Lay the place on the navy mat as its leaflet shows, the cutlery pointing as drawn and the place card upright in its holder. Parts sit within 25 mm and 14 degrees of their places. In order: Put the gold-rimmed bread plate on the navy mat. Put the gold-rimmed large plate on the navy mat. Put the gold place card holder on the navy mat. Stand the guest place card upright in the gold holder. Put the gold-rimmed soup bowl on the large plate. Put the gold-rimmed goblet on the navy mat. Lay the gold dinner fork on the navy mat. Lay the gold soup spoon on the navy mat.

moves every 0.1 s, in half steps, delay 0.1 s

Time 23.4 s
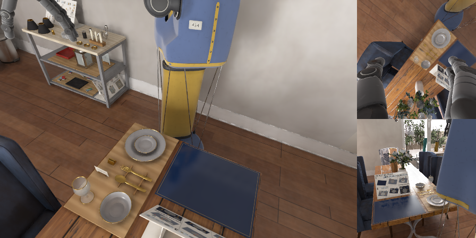C544 R401571411500600500598500518152t500408677i515590678m485590678e386470521

R501486504e497494497
hold
hold
hold
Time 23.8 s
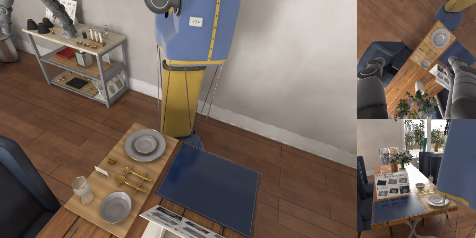C544 R401569411500600500598500518152t500408677i515590678m485590678e386467521

hold
R501498504
R500502506500502500500
R496506507499504498500
R492510508499504498500
R489514511499506498500
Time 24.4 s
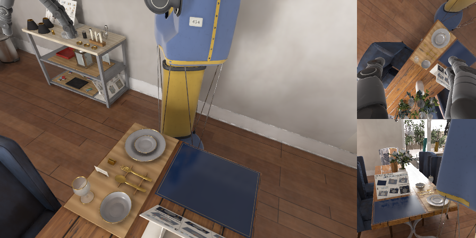C544 R400570412500600500599499517152t500408677i515590678m485590678e385468521

R489520511499508498500
R487524514499508498500
R485526514501508498500
R485532514501510496500
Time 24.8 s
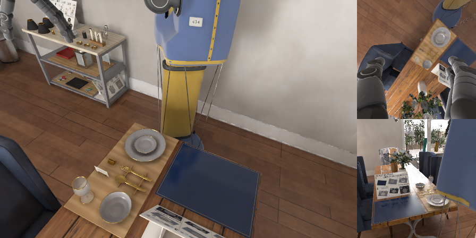C544 R397575414502600500599498512152t500408677i515590678m485590678e381472523

R484538517501512496500
R484542519501512496500
R484546519501512496500
R486550518501512496500
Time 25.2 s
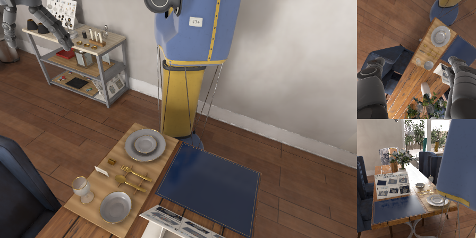C544 R393584417506600501600494503152t500408677i515590678m485590678e375480525

R488556518501514496500e462554504
R490560517503514495500e459560503
R495566518503514495500e463560500
R499570519503514495500e463564500
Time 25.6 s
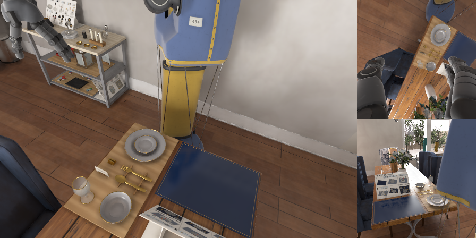C544 R390597420511599501599490493152t500408677i515590678m485590678e368490527

R505572517504514493500e463566500
R509576516504514493500e465568495
R515580517505514495500e465572493
R521582515505514495500e466576490
